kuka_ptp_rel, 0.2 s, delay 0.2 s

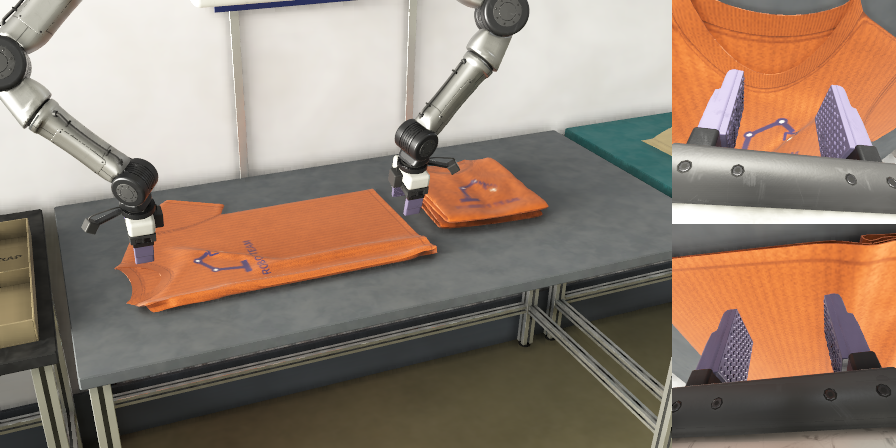R joints -35 52 -67 99 -45 -46 17, -82 -308 893, 25 0 -97, -97 -2 -25, 60. L joints -16 53 -96 98 -44 -57 33, -93 307 893, 25 1 -97, 97 1 25, 60. Torso joints 674. Base. Camera -1640 406 1718, 84 -29 -46, -33 -94 -1

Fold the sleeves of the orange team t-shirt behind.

R: PTP_REL {A1 6.45, A2 0.76, A3 -1.68, A4 1.07, A5 13.63, A6 -0.05, A7 -8.56}
L: PTP_REL {A1 5.20, A2 0.66, A3 0.00, A4 1.17, A5 11.35, A6 2.69, A7 -7.39}
